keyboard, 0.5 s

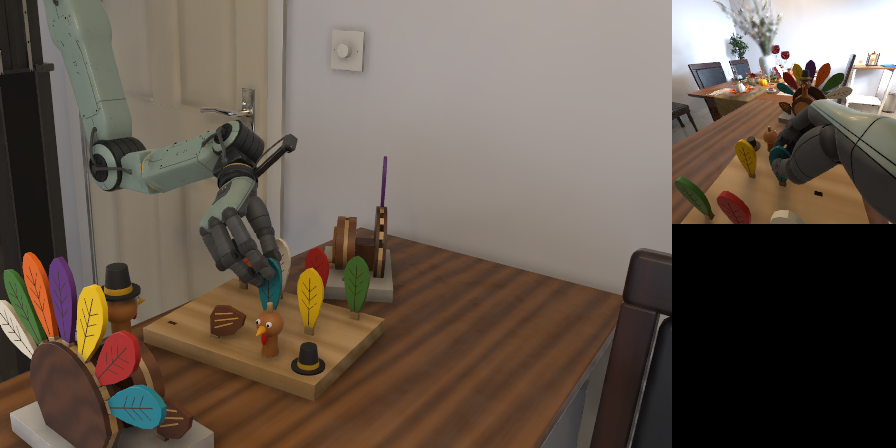R -89 369 881, 50 75 -42, -49 -16 -86, 11, tips 20 40 149, 31 70 150, 8 70 150, -13 49 80. Camera 477, 1 32 95, 100 -4 0

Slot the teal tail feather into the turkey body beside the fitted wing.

> d1 f4 s1 x11 thumb 0 5 -2 index -1 -5 -1 middle 0 -5 -2
